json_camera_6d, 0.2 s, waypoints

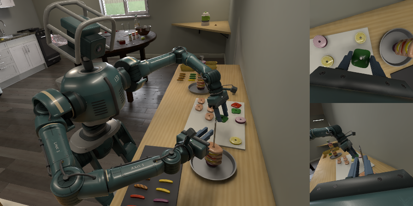R 201 110 746, 72 -37 58, 69 31 -65, 14. L 336 69 972, 32 92 24, -72 40 -57, 52. Base. Camera 704, -9 -86 -50
{"right": {"position": [0.201, 0.110, 0.746], "rotation": [-0.060, -0.873, -0.483, 0.688, 0.315, -0.654], "gripper": 0.014}, "left": {"position": [0.336, 0.069, 0.972], "rotation": [0.618, -0.007, -0.786, -0.719, 0.399, -0.569], "gripper": 0.052}, "base": [0.000, 0.000, 0.000]}

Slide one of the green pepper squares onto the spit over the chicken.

{"right": {"position": [0.177, 0.086, 0.712], "rotation": [-0.061, -0.873, -0.484, 0.690, 0.313, -0.652], "gripper": 0.014}, "left": {"position": [0.308, 0.054, 0.929], "rotation": [0.615, -0.005, -0.788, -0.722, 0.398, -0.566], "gripper": 0.051}, "base": [0.000, 0.000, 0.000]}
